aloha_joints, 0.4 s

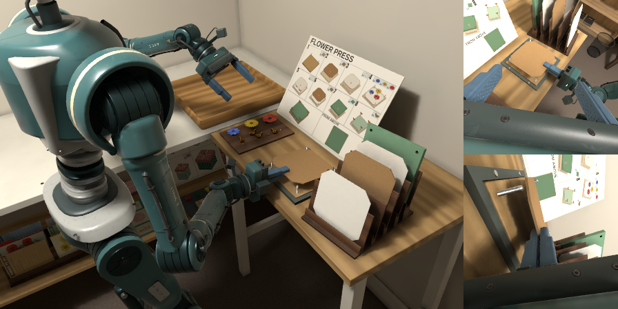R joints -4 20 -41 90 97 49 15, 470 -178 46, 98 -17 -11, 10 -2 99, 2. L joints 53 37 -59 112 -107 54 -10, 457 -8 264, 24 -76 -61, -95 -30 0, 110. Torso joints 489. Base. Camera -161 -834 793, 46 66 -60, 78 -62 -9
[0.923, 0.648, -1.031, 1.961, -1.861, 0.941, -0.180, 1.00, -0.070, 0.345, -0.710, 1.576, 1.697, 0.858, 0.270, 0.02, 0.489, 0.000, 0.000, 0.000]

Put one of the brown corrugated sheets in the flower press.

[0.923, 0.648, -1.031, 1.961, -1.861, 0.941, -0.180, 1.00, -0.057, 0.334, -0.722, 1.510, 1.653, 0.861, 0.337, 0.00, 0.489, 0.000, 0.000, 0.000]
